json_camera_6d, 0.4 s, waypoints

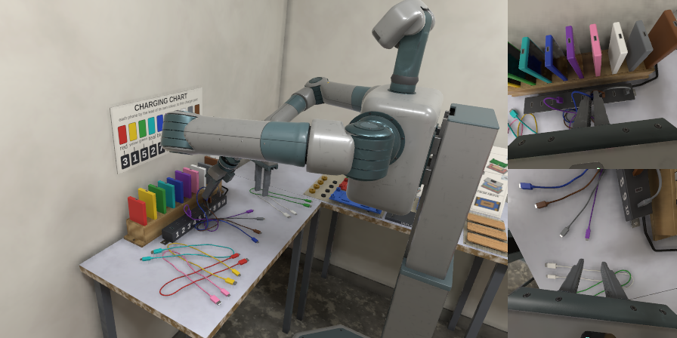R 31 89 1420, -6 91 40, -57 -36 74, 42. L -180 98 1315, -47 67 58, 50 -33 80, 7. Base. Camera 733, 6 -91 -41
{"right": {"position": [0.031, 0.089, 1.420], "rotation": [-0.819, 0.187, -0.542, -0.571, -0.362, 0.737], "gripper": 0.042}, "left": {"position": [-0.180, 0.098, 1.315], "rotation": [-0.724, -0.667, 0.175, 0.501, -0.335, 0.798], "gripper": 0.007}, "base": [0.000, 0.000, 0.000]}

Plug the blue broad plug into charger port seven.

{"right": {"position": [0.031, 0.092, 1.421], "rotation": [-0.818, 0.196, -0.540, -0.572, -0.363, 0.735], "gripper": 0.042}, "left": {"position": [-0.182, 0.103, 1.318], "rotation": [-0.723, -0.668, 0.174, 0.501, -0.335, 0.798], "gripper": 0.000}, "base": [0.000, 0.000, 0.000]}
